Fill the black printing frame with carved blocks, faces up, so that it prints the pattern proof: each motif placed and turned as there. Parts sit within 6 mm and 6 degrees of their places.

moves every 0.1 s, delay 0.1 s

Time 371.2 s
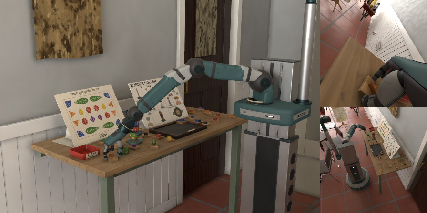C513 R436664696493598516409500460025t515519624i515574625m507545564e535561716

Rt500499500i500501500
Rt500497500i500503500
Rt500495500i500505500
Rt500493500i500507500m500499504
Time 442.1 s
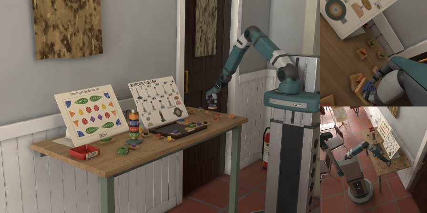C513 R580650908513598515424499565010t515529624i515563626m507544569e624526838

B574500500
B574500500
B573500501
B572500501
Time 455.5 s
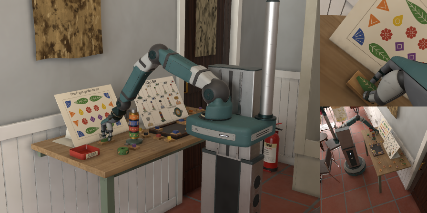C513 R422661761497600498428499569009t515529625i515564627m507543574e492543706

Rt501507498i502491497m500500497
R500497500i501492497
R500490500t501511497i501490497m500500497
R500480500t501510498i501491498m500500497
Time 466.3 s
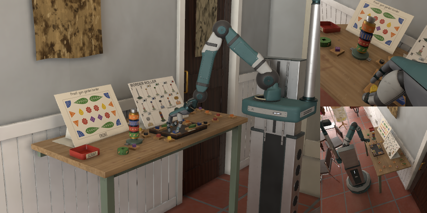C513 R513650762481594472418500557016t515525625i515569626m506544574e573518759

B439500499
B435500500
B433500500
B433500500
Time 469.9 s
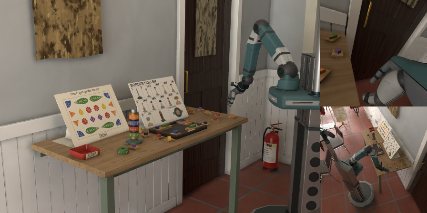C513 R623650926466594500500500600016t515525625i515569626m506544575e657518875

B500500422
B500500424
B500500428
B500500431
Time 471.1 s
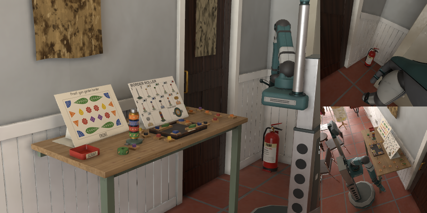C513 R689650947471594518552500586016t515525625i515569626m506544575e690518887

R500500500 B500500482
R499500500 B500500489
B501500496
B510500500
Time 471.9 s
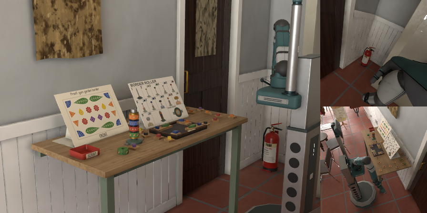C513 R690650953472594520557500582016t515525625i515569626m506544575e687518893

hold
hold
hold
hold
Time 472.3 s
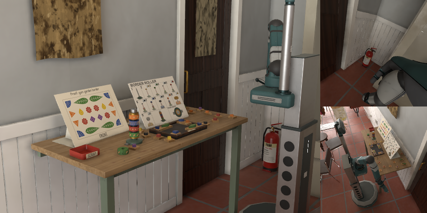C513 R686650958472594520557500582016t515525625i515569626m506544574e682518897

hold
hold
hold
hold
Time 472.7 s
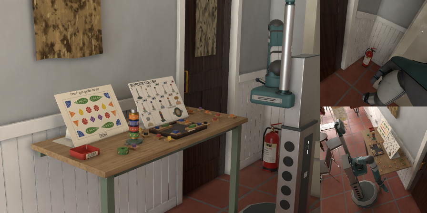C513 R685650958472594520557500582016t515525625i515569626m506544574e682518897

R492500505500498500500
R484500511500496500500
R472500517500493500500
R461500521500491500500
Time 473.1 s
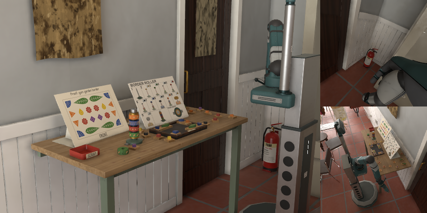C513 R682650960472594519554500584016t515525625i515569626m506544574e680518898

R452499524500489500500
R447499524500488500500
R444499521500488500500
R442499519501488500500
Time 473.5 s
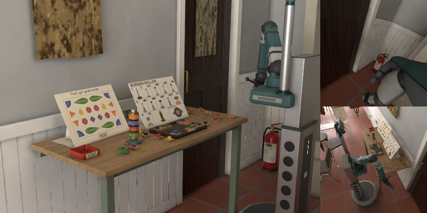C513 R660650971469594513538500593016t515525625i515569626m506544575e668521902

R440499516501489501500
R439500512500489501500
R439499509500489500500
R439499507500489500500
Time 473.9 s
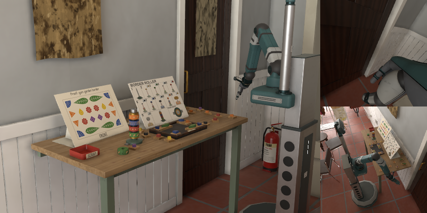C513 R635650978467594507521500598016t515525625i515569626m506544575e657525903

R439500504500489500500
R439500501501489501500
R439499498501490501500
R439499495500490501500
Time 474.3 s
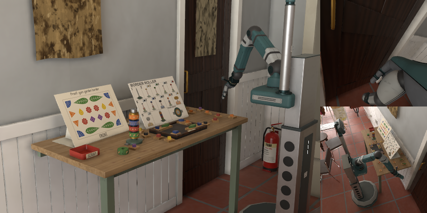C513 R609650980467594502505499600016t515525625i515569626m506544575e645530903

R440500493500490500500
R440500490500490500500
R440499488500490501500
R441500485500490501500
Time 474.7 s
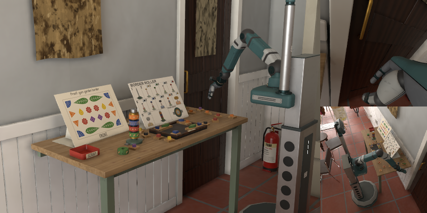C513 R586650977467594497491500600016t515525625i515569626m506544575e636533902

R442500483500490500500
R444500481500491500500
R448499480500492501500
R454499481501492501500
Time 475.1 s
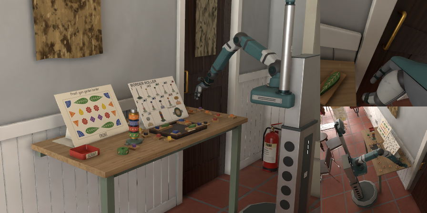C513 R561650971468594492476500597016t515525625i515569626m506544575e626539898

R465500484501494501500
R476500489500496501500
R488500494
R496500497
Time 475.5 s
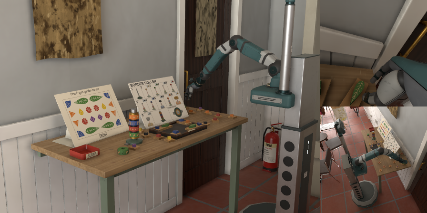C513 R545650964468594490468499595016t515525625i515569626m506544575e619543895

hold
R500499500500500500500
R500500500
Rt500495500i500505500
R499501500t500483500i500517500
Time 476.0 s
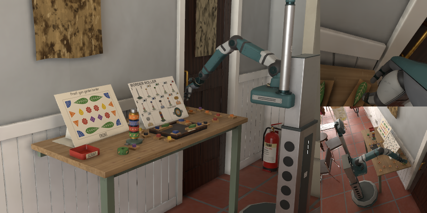C513 R544650964468594489467499595016t515525625i515569626m506544575e618543895

R499501500t500472500i500528500
R498502500t500472499i500528499
R497503500t500481498
R497505499500499500500t500491499
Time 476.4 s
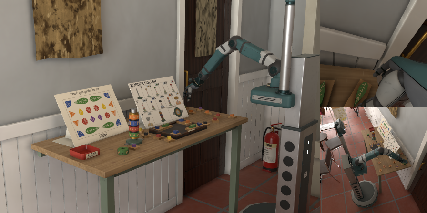C513 R544650963468594489467500594055t515500625i515596626m506544575e618544895

R497505499
R497506499
R497506499
R497506500
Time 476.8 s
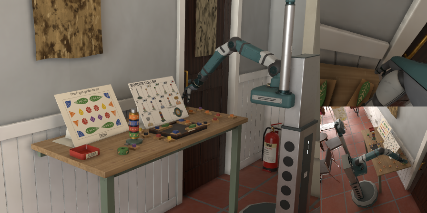C513 R542653963468594489466500594068t515491624i515603625m506544575e617546895

R497506500500499500500
R498506499
R499506499
R499506500
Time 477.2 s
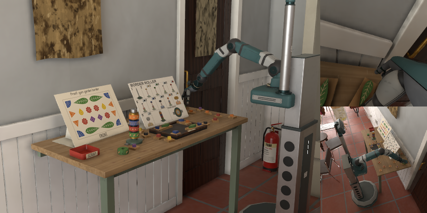C513 R541656963468594489466500594067t515491624i515603625m506544575e616548896

R499505500
R499505500
R499505500
R500505500
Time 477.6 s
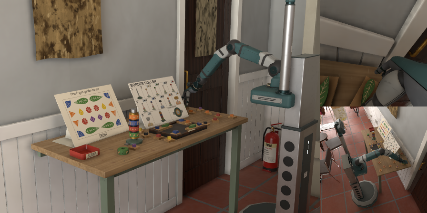C513 R540658963468594489466500594067t515491624i515603625m506544575e615551896

R500504500
R500503500
R500503500
R500504500
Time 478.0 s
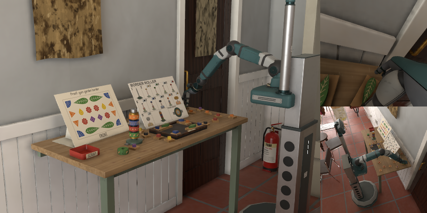C513 R540660963468594489466500594067t515491624i515603625m506544575e615552897

R500504500
R501503500
R501503500
R500503500
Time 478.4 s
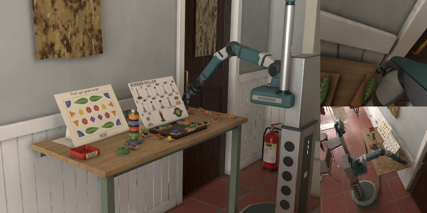C513 R540661963468594489466500594067t515491624i515603625m506544575e615553897

R500502500
R500502500
R500502500
R500502501
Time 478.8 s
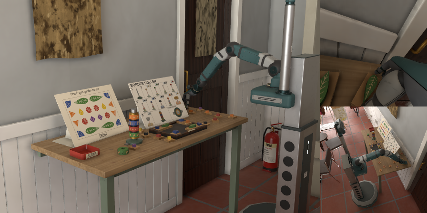C513 R540663963468594489466500594067t515491624i515603625m506544575e615554897

R500502501
R500502500
hold
R500501500
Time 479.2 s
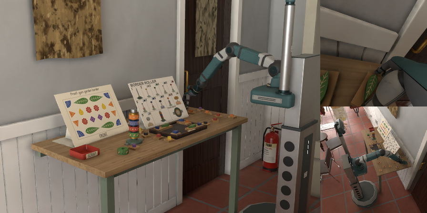C513 R540664963468594489466500594067t515491624i515603625m506544575e614554897

R500502500
hold
R500501500
R500501500
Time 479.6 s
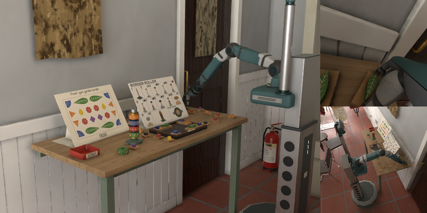C513 R540664963468594489466500594067t515491624i515603625m506544575e614555897

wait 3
Rt500506501i500495501
hold
Rt500505500i500495500
Rt500503500i500496500
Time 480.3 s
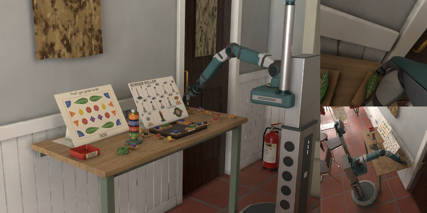C513 R540664963468594489466500594060t515496625i515598626m506544575e614555897

Rt500499500i500501500
Rt500503501i500497501m500500498
Rt500506501i500494501m500500497
Rt500507501i500493501m500500497
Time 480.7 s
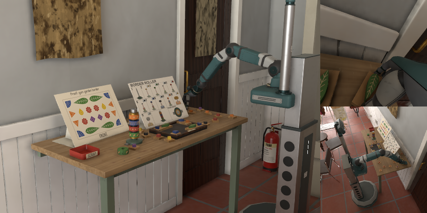C513 R540664963468594489466500594058t515497625i515596626m506544573e614555897

R500500500501498498500m500500497
R499500500503493495500m500500497
R498499499505488491500m500500497
R498499499507482487500m500500497
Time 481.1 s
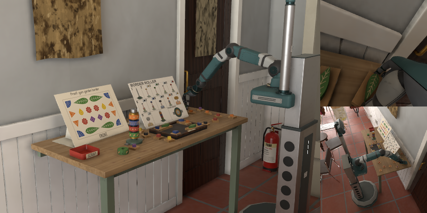C513 R540664963477597490456499590058t515497625i515596626m506544569e614556897

R497499499509478485500
R496499498511475485500m500500497
R497500498514473486500
R498500497515473487500
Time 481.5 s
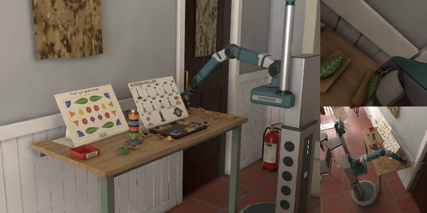C513 R540664963498600500430499571058t515497625i515596626m506544566e613557897

R498500497516473489500
R499501496518474490500
R500501496520475492500
R500501496522475493500
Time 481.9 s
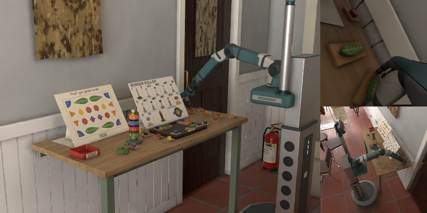C513 R540664962510594532406499533058t515497625i515596626m506544565e611555894

R501502496523477494500
R502503496523481496500
R502503496520485498500
R501502497517489499500
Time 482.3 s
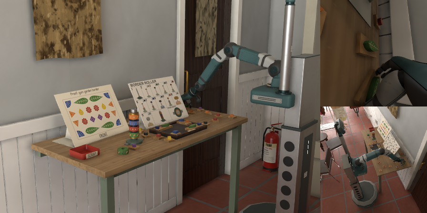C513 R540665962503580560400499506058t515497625i515596626m506544565e611554893

R501501499511493500500
R501501500505497500500
hold
hold
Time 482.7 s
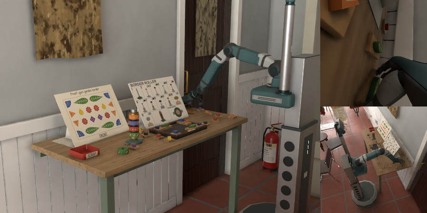C513 R540665962498571571400500497058t515497625i515596626m506544565e610555893

hold
Rt500503500i500497500
R500500500t501500500i500499500
Rt500498500i500502500
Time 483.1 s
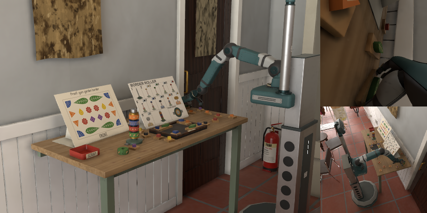C513 R540665962498571571400500497058t515497625i515596625m506544565e610555893

Rt500496500i500504500
Ri500504500
Ri500503500m500500501
Rt500498500i500502500m500499505
Rm500500506
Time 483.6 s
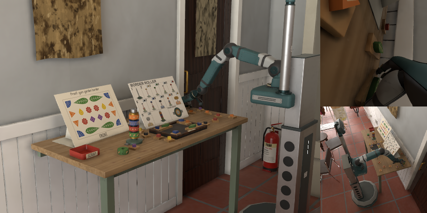C513 R540665962498571571400500497065t515493625i515601625m506544565e610555893

R500494500m500500506
R500485500t500499500i500501500m500500504
R506474501496504502500
R516466504490510505500
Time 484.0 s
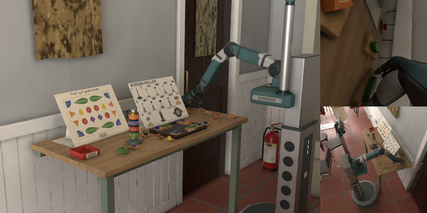C513 R540660962498571570400499498067t515491624i515602625m506543573e612549892

R527466506485516509500m500500501
R534472507482521512500
R537478508480524513500
R538482508480525513500
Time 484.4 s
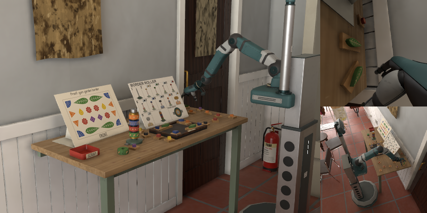C513 R550648963502583555403488521067t515491624i515602625m506543574e618538891

R538483507481525513500
R538484505481526513500
R538485504482526514500
R538485503483526514500
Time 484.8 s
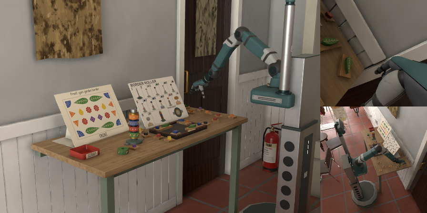C513 R566641964498596528422481560067t515491624i515602625m506543574e628528891

R539485502483526514500
R538486501484527514500
R536487499485526513500
R534487498486525512500
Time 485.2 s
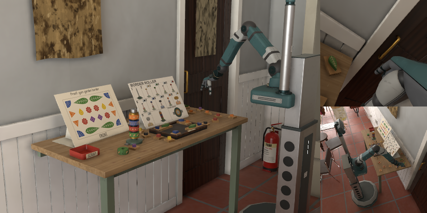C513 R582635963483598507457486589067t515491624i515602625m506543574e637519889

R529489499489521510500
R521493499492515508500
R513496499495509505500
R506498500498504502500
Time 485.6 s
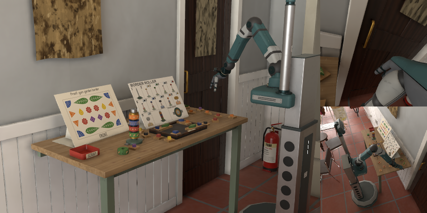C513 R593630961468595498488498599067t515491624i515602625m506543574e644514886

hold
hold
hold
B496500500
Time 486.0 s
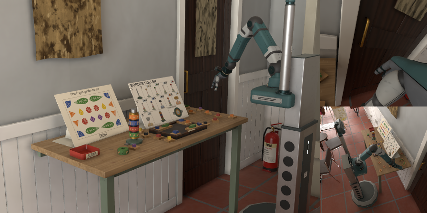C513 R595630961466594498492499600067t515491624i515602625m506543574e645513886

B484500500
B470500500
R503498498500500500500 B465500500
B472500500
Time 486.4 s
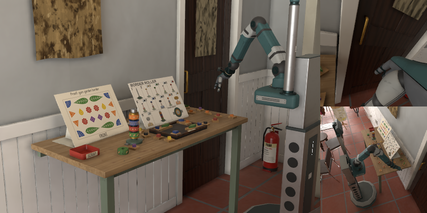C513 R601630956466594498492499600067t515491624i515602625m506543574e650513882

B486500500
B497500503
B501500510
B501500517
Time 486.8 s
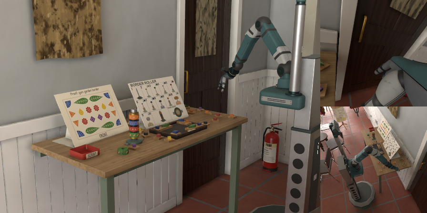C513 R604630951466594497490500600067t515491624i515602625m506543574e655513876

B500500524
B500500530
R499500500 B500500537
B500500543
